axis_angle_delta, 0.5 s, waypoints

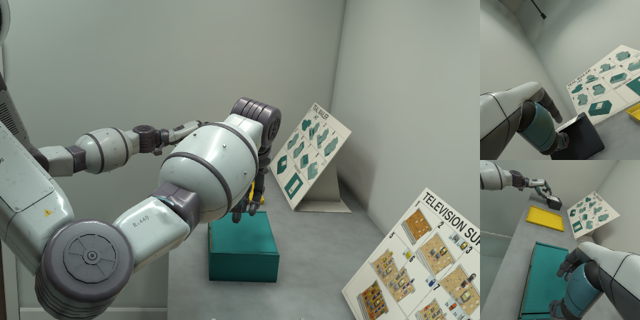R 654 -85 979, -11 -6 -99, 54 83 -11, 52, tips 21 22 153, 30 94 155, 6 95 154. L 743 643 902, 83 6 -56, -56 -4 -83, 11, tips 22 -35 154, 23 -81 155, 8 -54 93. Base. Camera 343 -1080 1439, 27 91 -31, 96 -26 8

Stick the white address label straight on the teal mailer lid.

right position: 0.0 0.0 0.0; gripper: 5.2; thumb: 0.0 0.0 0.0; index: 0.0 0.0 0.0; middle: 0.0 0.0 0.0
left position: 0.0 0.0 0.0; gripper: 0.0; thumb: -0.1 -1.0 0.0; index: 0.1 1.0 0.0; middle: 0.0 -0.1 0.0
base: 0.0 0.0 0.0
